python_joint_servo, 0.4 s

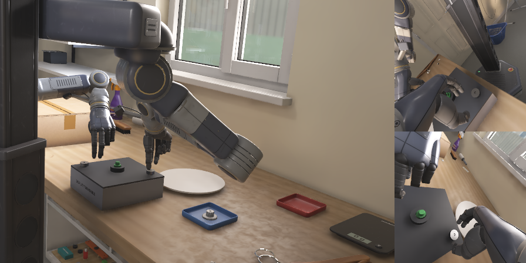R joints 49 52 -96 120 24 -82 55, 425 -92 114, 0 0 -100, 98 21 0, 44, tips 15 17 125, 23 76 125, 6 76 125, -10 40 66, -22 39 60. L joints 32 62 -74 78 98 -102 -93, 408 95 119, -3 -2 -100, 77 64 -4, 44, tips 15 -17 124, 24 -76 126, 6 -76 126, -10 -40 66, -21 -39 60. Torso joints 551. Base. Camera -739 -602 523, 93 29 -23, 32 -94 9
right.servo_j([0.863, 0.913, -1.672, 2.092, 0.411, -1.427, 0.952])
right.gripper.move(0.044)
right.move_thumb(0.015, 0.017, 0.125)
right.move_index(0.023, 0.076, 0.125)
right.move_middle(0.006, 0.076, 0.125)
right.move_ring(-0.010, 0.040, 0.066)
right.move_little(-0.022, 0.039, 0.060)
left.servo_j([0.553, 1.074, -1.298, 1.355, 1.710, -1.785, -1.627])
left.gripper.move(0.044)
left.move_thumb(0.015, -0.017, 0.124)
left.move_index(0.024, -0.076, 0.126)
left.move_middle(0.006, -0.076, 0.126)
left.move_ring(-0.010, -0.040, 0.066)
left.move_little(-0.021, -0.039, 0.060)
torso.move(0.551)
base.move(0.000, 0.000, 0.000)

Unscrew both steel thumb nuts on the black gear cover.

right.servo_j([0.864, 0.913, -1.671, 2.090, 0.412, -1.425, 0.951])
right.move_index(0.024, 0.077, 0.126)
right.move_ring(-0.010, 0.041, 0.066)
right.move_little(-0.021, 0.039, 0.059)
left.servo_j([0.598, 1.167, -1.481, 1.450, 1.786, -1.791, -1.810])
left.move_index(0.024, -0.077, 0.126)
left.move_middle(0.006, -0.075, 0.125)
left.move_little(-0.021, -0.040, 0.060)
